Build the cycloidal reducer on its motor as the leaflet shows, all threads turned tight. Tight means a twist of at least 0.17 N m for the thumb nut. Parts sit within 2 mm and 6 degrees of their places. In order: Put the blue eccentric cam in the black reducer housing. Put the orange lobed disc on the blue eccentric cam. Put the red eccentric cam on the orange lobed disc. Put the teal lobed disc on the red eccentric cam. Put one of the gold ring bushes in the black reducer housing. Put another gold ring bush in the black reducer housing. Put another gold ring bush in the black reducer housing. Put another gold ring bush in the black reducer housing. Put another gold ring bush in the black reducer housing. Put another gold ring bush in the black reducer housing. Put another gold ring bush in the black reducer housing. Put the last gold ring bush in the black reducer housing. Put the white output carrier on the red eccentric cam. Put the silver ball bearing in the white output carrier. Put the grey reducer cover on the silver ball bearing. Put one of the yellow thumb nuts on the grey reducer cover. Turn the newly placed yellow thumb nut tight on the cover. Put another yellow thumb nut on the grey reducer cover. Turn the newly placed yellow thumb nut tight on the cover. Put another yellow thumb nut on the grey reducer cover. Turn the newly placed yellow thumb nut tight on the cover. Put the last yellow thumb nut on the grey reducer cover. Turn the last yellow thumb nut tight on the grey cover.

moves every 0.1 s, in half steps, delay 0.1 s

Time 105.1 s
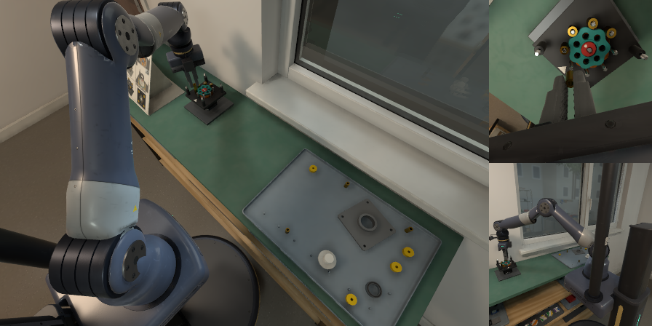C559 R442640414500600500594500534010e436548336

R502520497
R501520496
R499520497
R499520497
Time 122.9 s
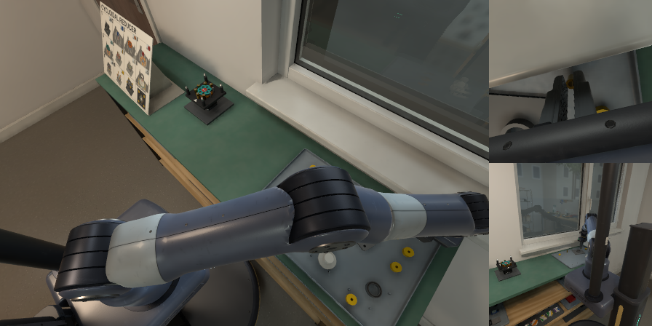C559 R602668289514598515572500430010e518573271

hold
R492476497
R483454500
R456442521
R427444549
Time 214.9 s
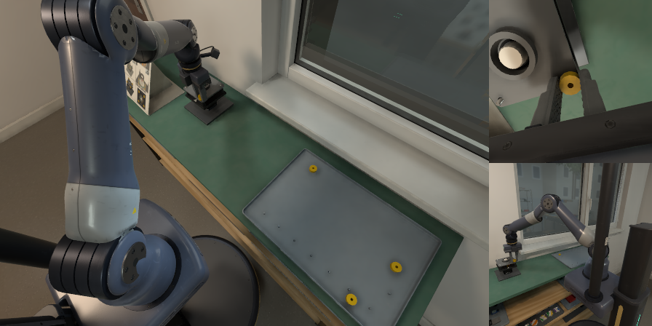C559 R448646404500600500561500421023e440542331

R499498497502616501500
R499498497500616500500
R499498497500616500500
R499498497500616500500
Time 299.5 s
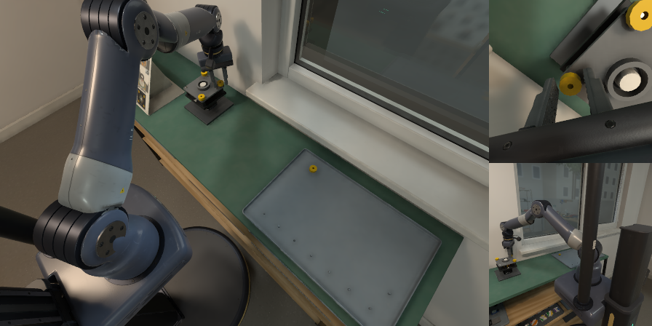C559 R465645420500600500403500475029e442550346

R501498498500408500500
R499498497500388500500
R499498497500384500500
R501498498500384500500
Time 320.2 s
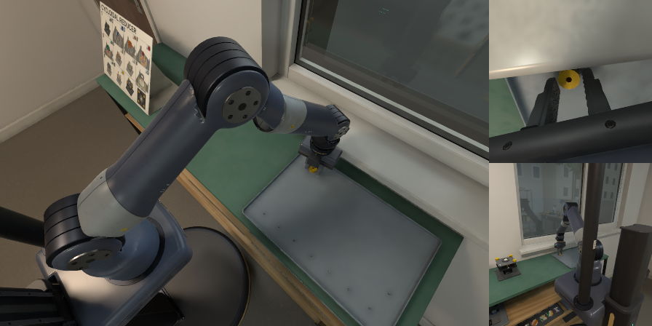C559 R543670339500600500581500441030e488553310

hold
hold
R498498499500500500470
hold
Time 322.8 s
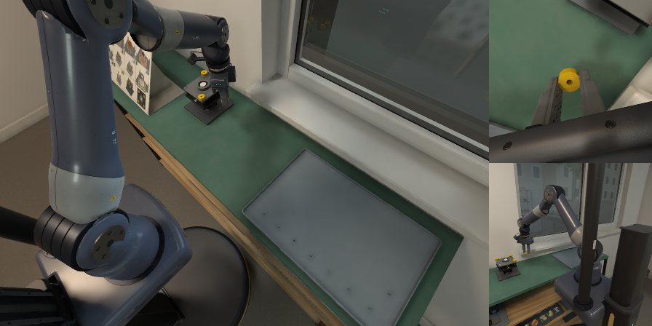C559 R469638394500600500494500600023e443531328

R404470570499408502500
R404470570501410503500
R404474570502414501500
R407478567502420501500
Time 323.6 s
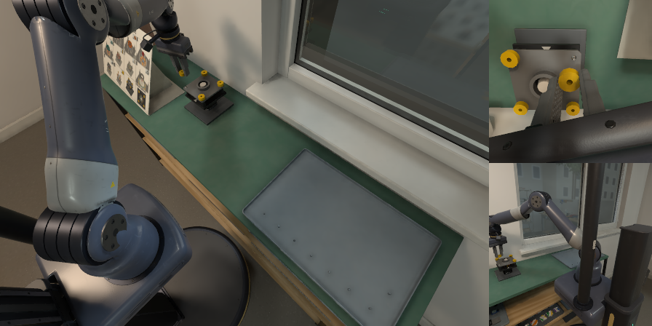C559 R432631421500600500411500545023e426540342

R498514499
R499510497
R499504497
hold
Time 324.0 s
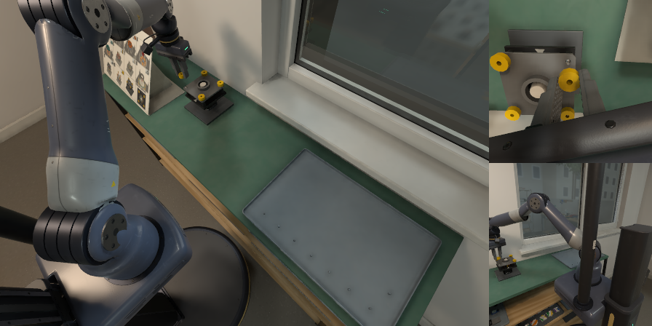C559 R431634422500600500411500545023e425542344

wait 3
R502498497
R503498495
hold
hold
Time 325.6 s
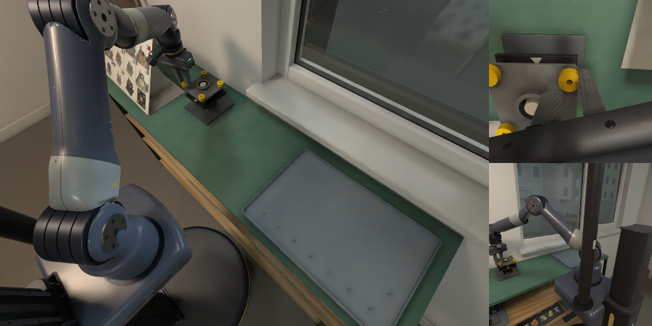C559 R432644421500600500411500545023e425545346

hold
hold
R501502496500548500500
R503502495500598500500
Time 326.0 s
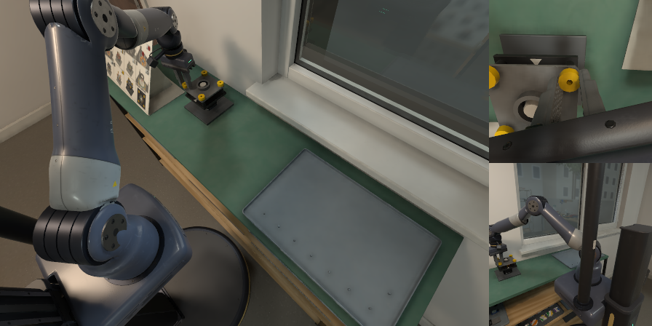C559 R432645421500600500411500545023e425545346

R502502494500616500500
R502502494500618500500
R500502493500618500500
R500502493500618500500
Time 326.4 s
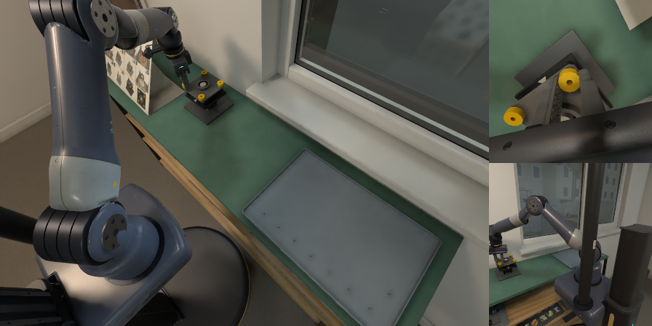C559 R432645420500600500469500595023e425545346

R500502493500618500500
R498502492500620500500
R497502493500618500500
R497502493500618500500
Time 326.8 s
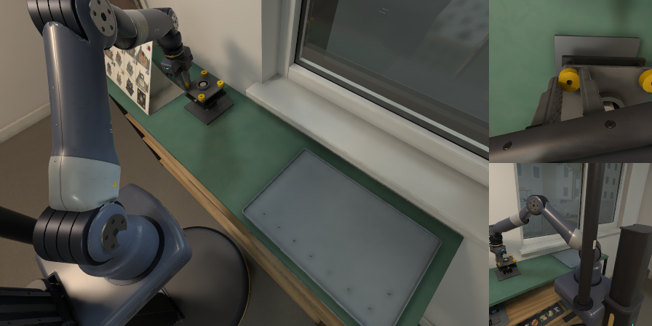C559 R432645420500600500554500584022e425544345

R496502495500618500500
R496502495500618500500
R495502497500618500500
R497502498500618500500
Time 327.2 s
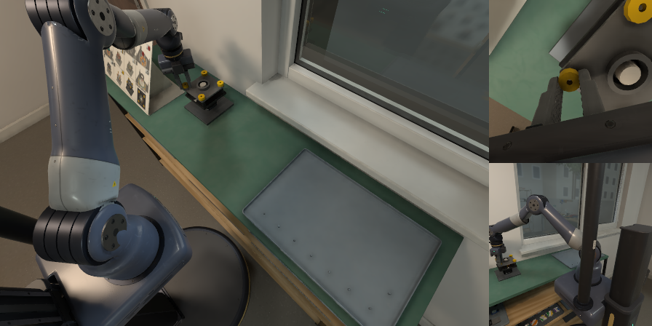C559 R431645419500600500599500513022e425544345

R497502498500616500500
R497502498500618500500
R498502499500618500500
R498502499500610500510
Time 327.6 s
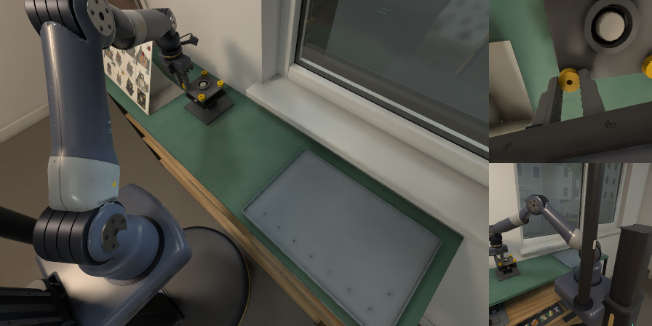C559 R431645419500600500573500432022e425544345

R498500499500568500507
R499498497500516500500
R501496496500454500500
R503496495500408500500
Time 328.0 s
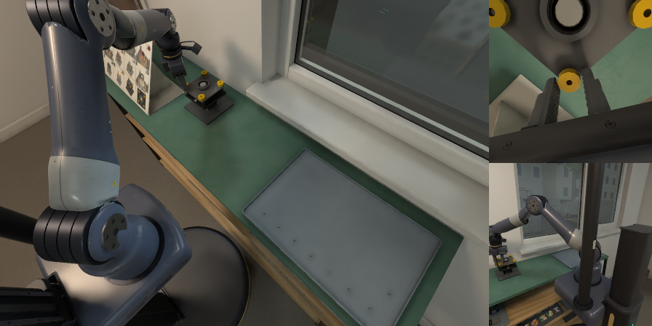C559 R430645420500600500531500405029e425544346

R503496495500388500500
R502498497500384500500
R502498497500382500500
R504498498500384500500
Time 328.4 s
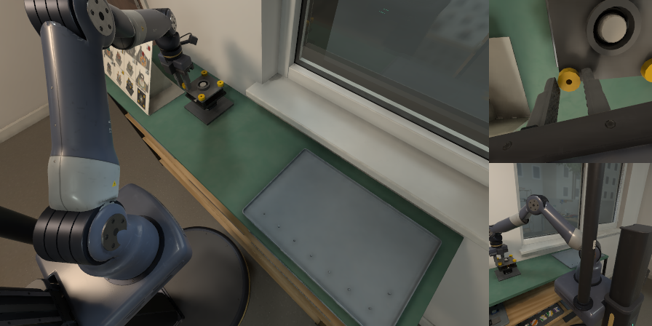C559 R431645419500600500589500454029e425544345

R504498498500384500500
R504498498500382500500
R504498498500384500500
R503498499500386500500
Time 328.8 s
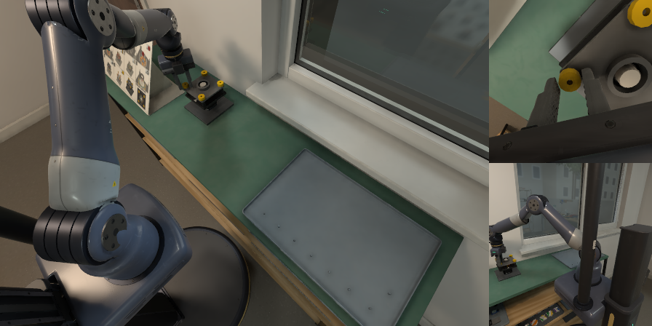C559 R432645419500600500592500539029e425544345

R502498501500384500500
R502498501500384500500
R501498498500384500500
R500498500500384500500
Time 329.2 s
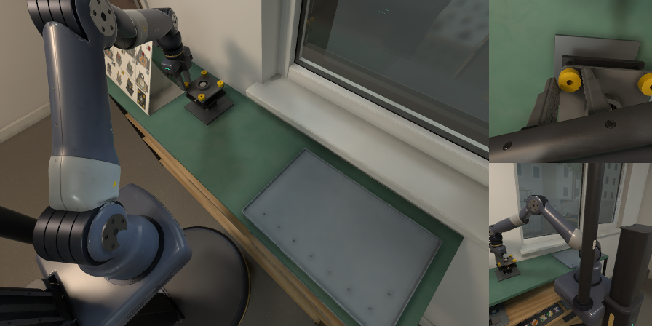C559 R432645420500600500529500596029e425544345

R500498500500382500500
R499500502500382500500
R499498502500384500500
R497498501500392500500
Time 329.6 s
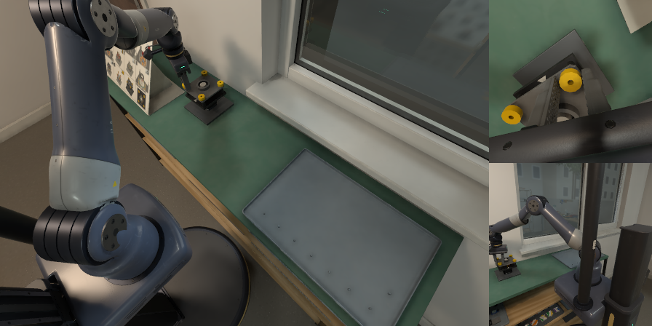C559 R432645420500600500445500583029e425545346

R498498499500432500500
hold
hold
hold
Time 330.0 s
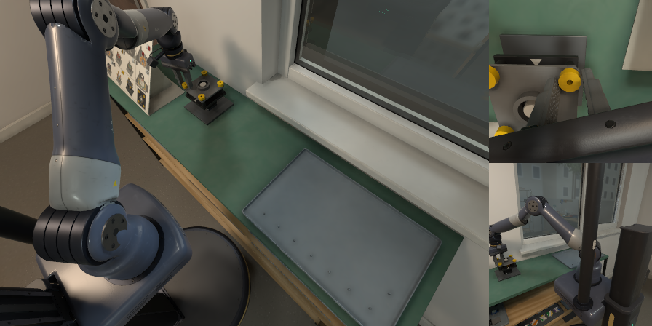C559 R432645421500600500411500545029e425545346

R501498496502548501489
R503498495502598501500
R503498495500616500500
R503498495500616500500
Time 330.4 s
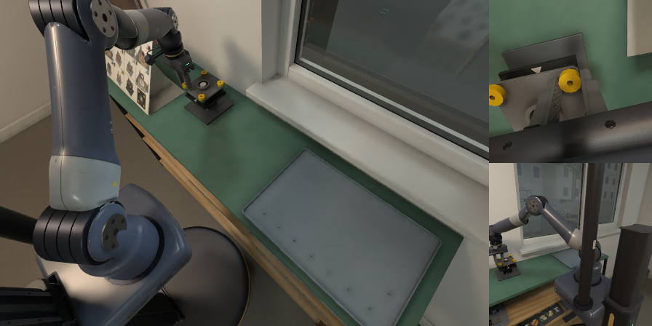C559 R432645420500600500432500574024e425545346

R502498494500616500500
R502498494500616500500
R500498493500618500500
R500498493498616499500
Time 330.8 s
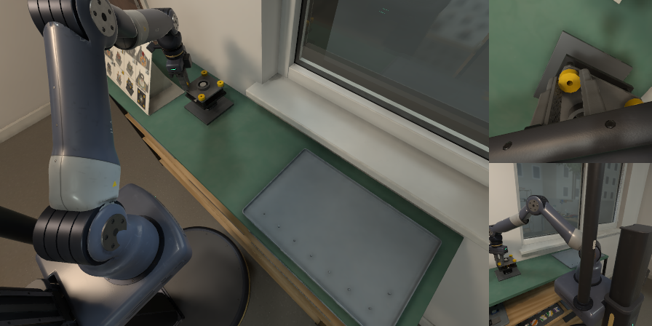C559 R432645420500600500513500599024e425544345

R500498493500618500500
R499498494500618500500
R497498493500618500500
R497498493500616500500
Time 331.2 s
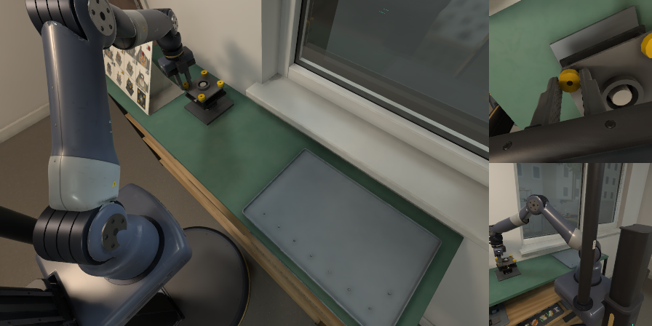C559 R432645420500600500585500553024e425544345

R496498495500616500500
R496498495500616500500
R498498496499616502500
R497498498499616502500
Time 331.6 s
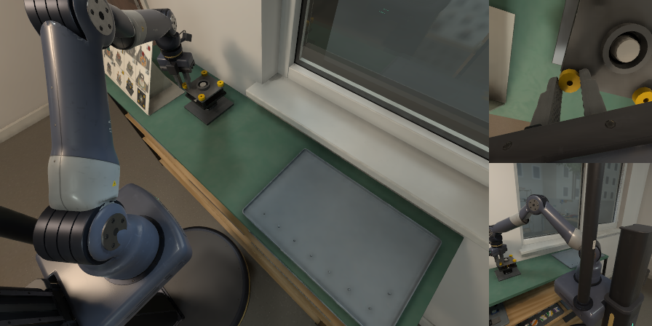C559 R431645419500600501595500468024e425544345

R497498498500616500500
R497498498500608500510
R498498499500566500506
R499498497500516500500
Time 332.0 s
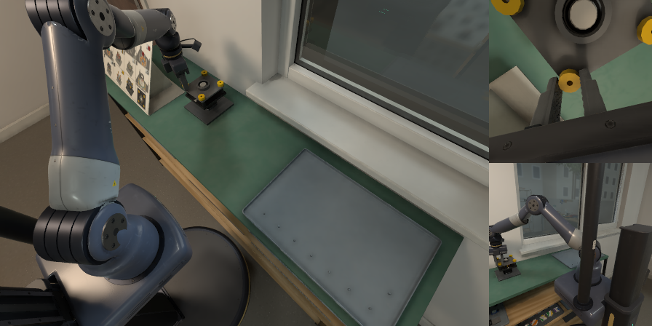C559 R431645420500600500539500408024e425544345

R501498496500454500500
R501498496500406500500
R501498496500386500500
R503498495500382500500
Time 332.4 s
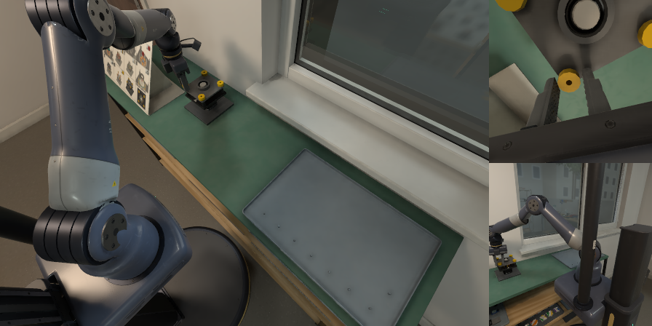C559 R431645419500600500560500420030e425544345

R503498495500384500500
R504498498500384500500
R504498498500384500500
R504498498500384500500
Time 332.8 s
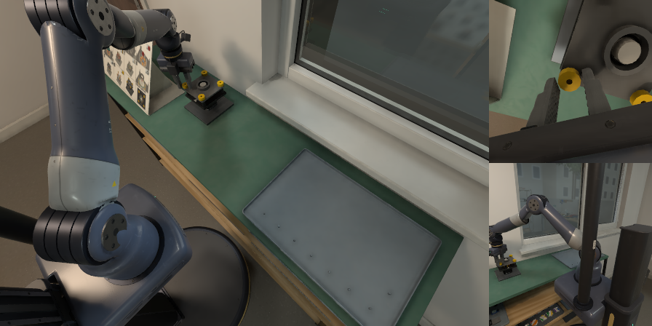C559 R431645419500600500600500496030e425544345

R503498499500384500500
R502498501500384500500
R503498499500384500500
R503498499500382500500
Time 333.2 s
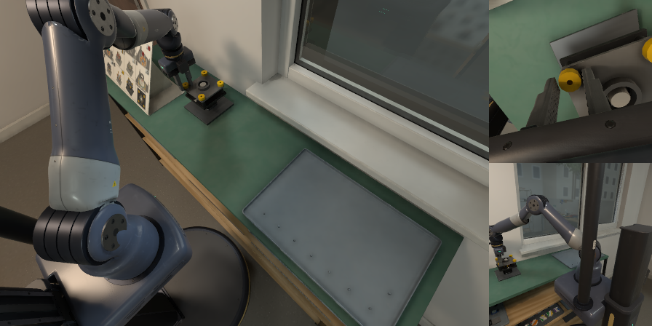C559 R432645419500600500567500574030e425544345

R502498501500384500500
R500498500500386500500
R500498500500384500500
R499498502500382500500
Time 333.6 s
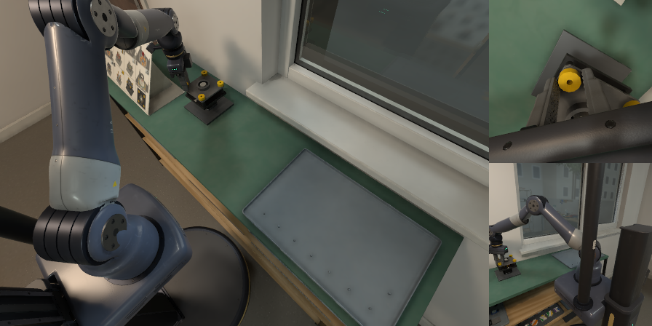C559 R432645420500600500487500599030e426545346

R497498501500384500500
R497498501500392500500
R498498499500432500500
R499500497500476500500
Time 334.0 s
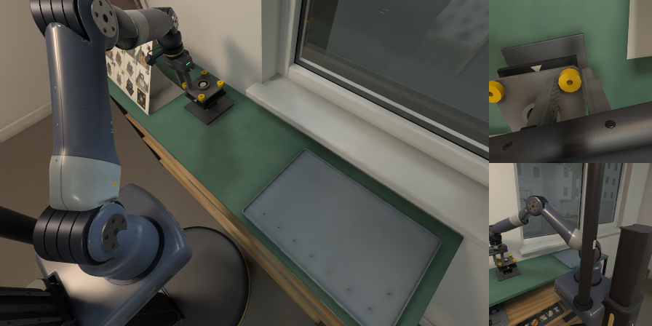C559 R432645421500600500416500554030e425545346

hold
hold
R502498497501550498489
R503498495501598498500
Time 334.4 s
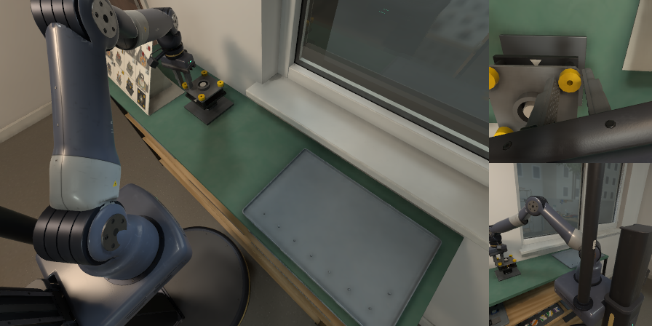C559 R432645421500600499411500545030e425546346

R502498494502614501500
R502498494502616501500
R502498494500616500500
R500498493500616500496
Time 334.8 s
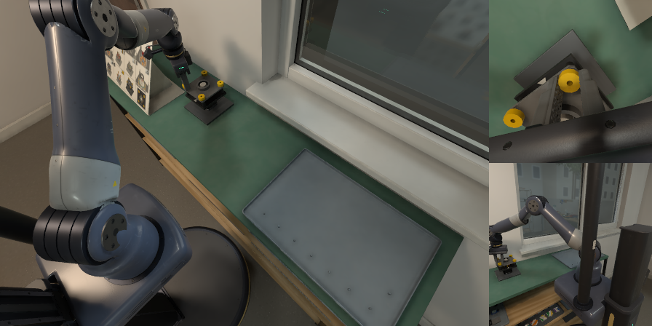C559 R432645420500600500470500595023e425545346

R500498493500618500500
R500498493500618500500
R499498494500618500500
R497498493500616500500
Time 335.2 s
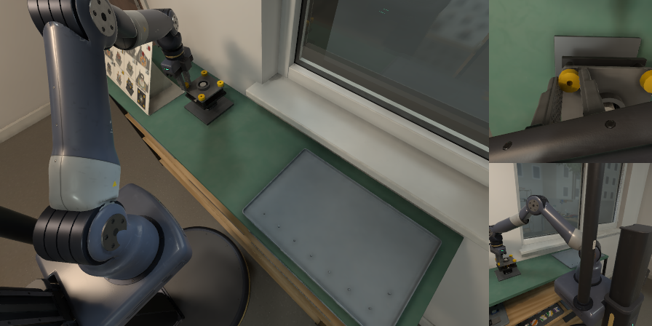C559 R432645420500600500554500584023e425544345

R497498493500616500500
R496498495500616500500
R496498495500618500500
R498498496500618500500
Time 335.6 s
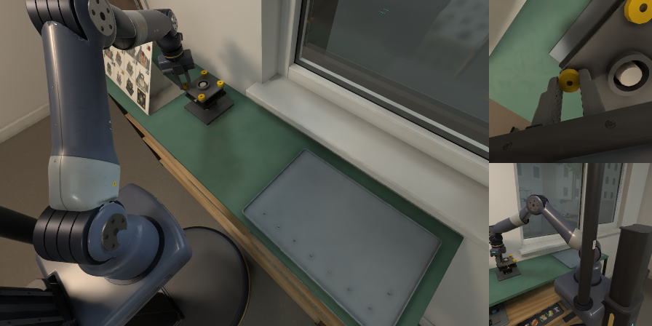C559 R431645419500600500599500512023e425544345

R497498498500616500500
R497498498500616500500
R497498498500616500500
R498498499500606500510
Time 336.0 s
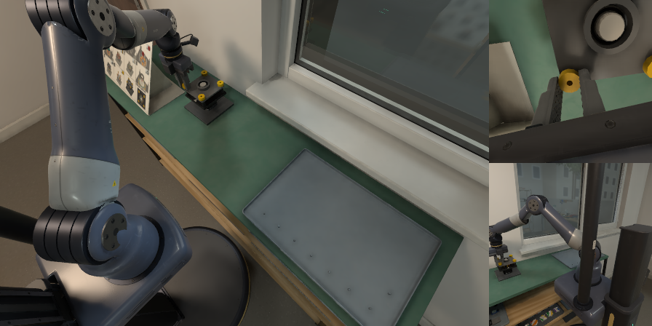C559 R431645419500600500572500431023e425544345

R498498499500566500507
R499496497500514500500
R501498496500454500500
R501498496500406500500
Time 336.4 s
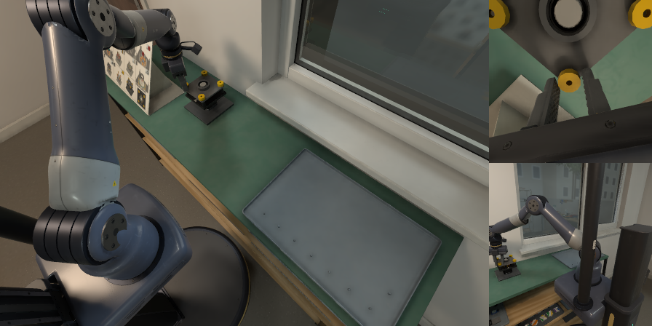C559 R431645420500600500531500405030e425545346

R502498497500388500500
R503498495500384500500
R503498495500382500500
R502498497500382500500
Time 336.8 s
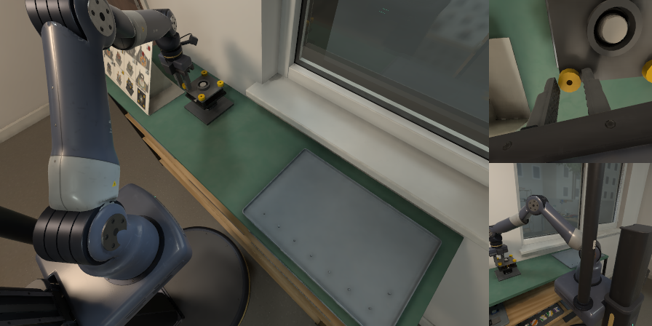C559 R431645419500600500589500453030e425544345

R504498498500384500500
R504498498500384500500
R503498499500386500500
R503498499500384500500
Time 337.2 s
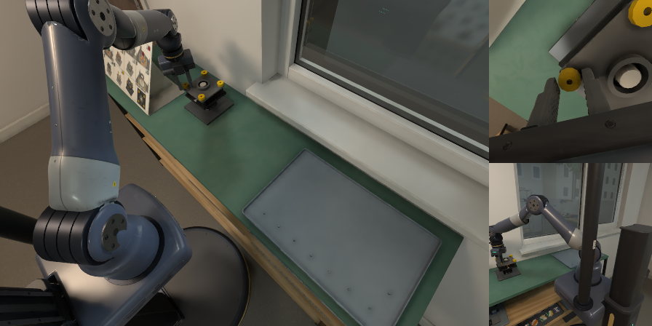C559 R432645419500600500592500539030e425544345

R503498499500382500500
R502498501500384500500
R502498501500386500500
R502498501500384500500
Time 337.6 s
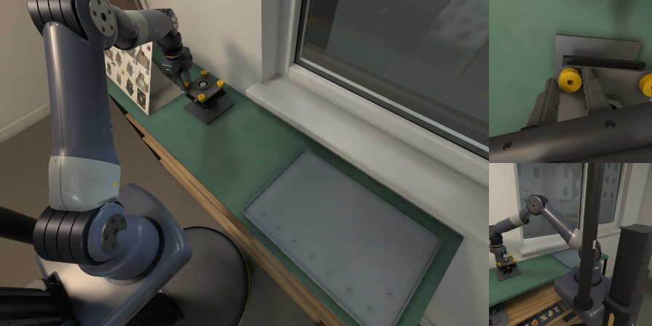C559 R432645420500600500529500596030e425545346

R500498500500382500500
R497498501500384500500
R497498501500386500500
R497498501500392500500
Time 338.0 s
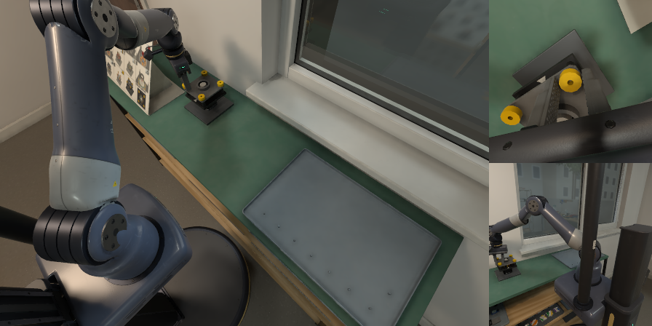C559 R432645420500600500445500583030e425545346

R498498499500432500500
R499498497500476500500
hold
hold
